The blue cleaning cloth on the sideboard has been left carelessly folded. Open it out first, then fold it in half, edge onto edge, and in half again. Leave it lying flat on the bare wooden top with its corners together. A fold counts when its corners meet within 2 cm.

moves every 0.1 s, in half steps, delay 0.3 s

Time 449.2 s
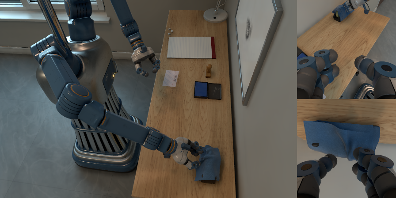C551 R531730357579561493512497599039t500467617i515528620m485529619e425653375 L487695450538562431412500452025t500525616i515477617m485477617e440590503

R498500503500498500500
R499502504
hold
R500500503503498500500
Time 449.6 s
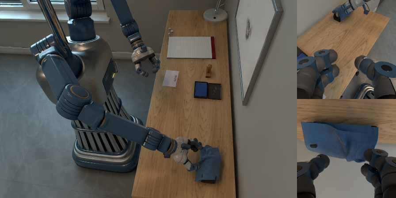C551 R531730358579561493512496599054t500460616i515537618m485537617e425653375 L487695450538562431412500452025t500525616i515477617m485477617e440590503

R499500504
R498502503
hold
hold
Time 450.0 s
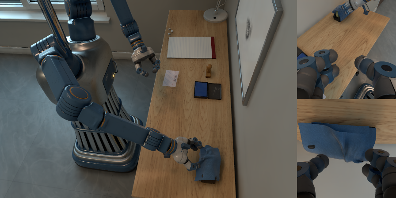C551 R531731359579561495510495599056t500460616i515538618m485538617e424655375 L487695450538562431412500452025t500525616i515477617m485477617e440590503

hold
R504506495499500492500
R507512490498500483500
R505516486496500482500
R507512488496500482500
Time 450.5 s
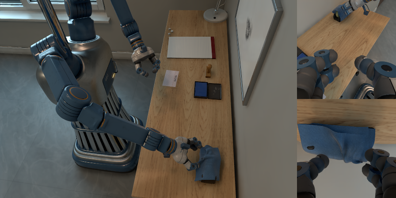C551 R531731359579561495510495599056t500460616i515538618m485539617e424655375 L487695450538562431412500452025t500525616i515477617m485477617e440590503

R508510489497502488500
R510510493
R514510498
R511510498
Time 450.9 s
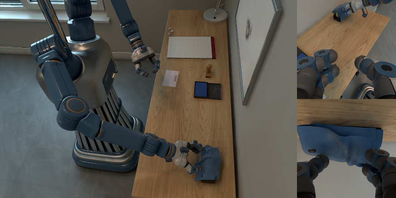C551 R532734356587549494510496599056t500460616i515538618m485539617e419671374 L487695450538562431412500452025t500525616i515477617m485477617e440590503

R506506499
hold
hold
hold
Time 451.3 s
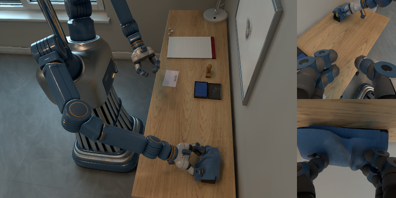C551 R535736356587548493510496599056t500460616i515538617m485539617e420675375 L487695450538562431412500452025t500525616i515477617m485477617e440590503

R504500498t500505500i500494500m500495500
R504500495t500511500i500489500m500489500
R502502494t500512500i500488500m500488500
R500502493t500512500i499487500m500488500
R500500493t500509500i499489499m500491500
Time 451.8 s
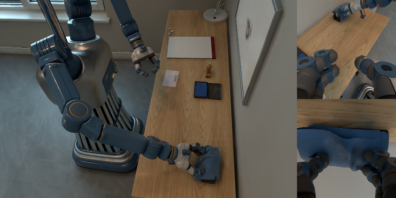C551 R535736355587548494509496599053t500462616i516538618m485537617e421675375 L487695450538562431412500452025t500525616i515477617m485477617e440590503

R502500491t500508497i499491497m500493498
R502500491t500515492i499485493m500487494
R502498491t500519489i499482492m500484492
R500498493t500514492i499486494m500487494
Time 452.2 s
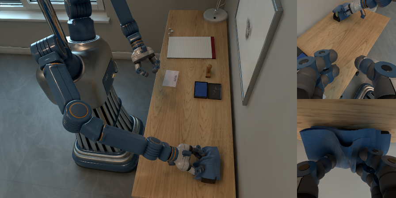C551 R535737355587549493510496599031t500473616i516529618m485526618e420676376 L487695450538562431412500452025t500525616i515477617m485477617e440590503

R500500497t500507497i499492497m500493497
R498500496t500501501i500498500m500497500
Rt500497504i500501502m500501502
R500498497t500496504i500503503m500502503
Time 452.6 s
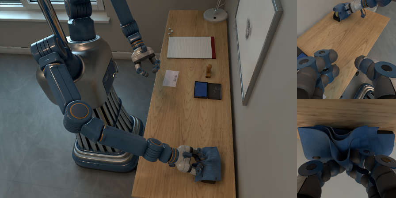C551 R535737353587548493510496599000t500491607i516512611m485512611e421677376 L487695450538562431412500452025t500525616i515477617m485477617e440590503

Rt500495504i500504503m500503503
Rt500495504i500504503m500503503
Rt500496503m500503502
Rt500497503i500503502m500503502
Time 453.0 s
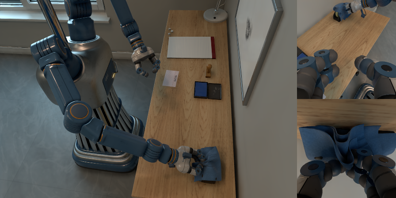C551 R535737352587548493510497599000t500489610i515512613m485512613e421677376 L487695450538562431412500452025t500525616i515477617m485477617e440590503

Rt500493503i500505502m500506502
Ri500506502
R497498500t500495501i500507502
Ri500506502
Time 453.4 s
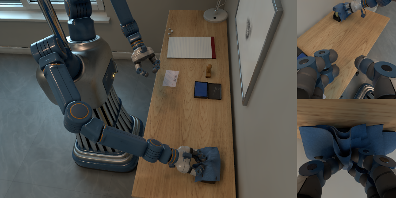C551 R535737352587548493510496599010t500483615i515516616m485516616e421677376 L487695450538562431412500452025t500525616i515477617m485477617e440590503

Ri500505502
hold
hold
R499498502t500503500i500500501m500497500
R497498500t500505500i500496500m500495500
